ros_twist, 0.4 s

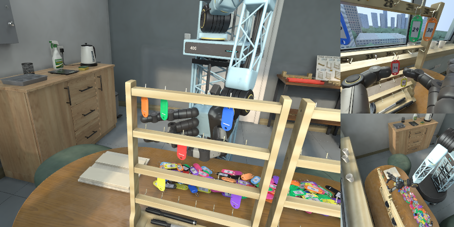R 854 268 983, 98 -13 -18, -13 -99 1, 26, tips 0 -26 158, 30 124 157, 0 24 160, -30 123 158. Camera 1211 454 1227, -79 -49 -37, -54 84 4

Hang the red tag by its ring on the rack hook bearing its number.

twist: {linear: {x: -0.027, y: -0.008, z: 0.001}, angular: {x: 0.01, y: 0.04, z: 0.04}}
gripper: {position: 0.026}
thumb: {thumb_x: 0.000, thumb_y: 0.000, thumb_z: 0.000}
index: {index_x: 0.000, index_y: 0.000, index_z: 0.000}
middle: {middle_x: 0.000, middle_y: 0.000, middle_z: 0.000}
ring: {ring_x: 0.000, ring_y: 0.000, ring_z: 0.000}
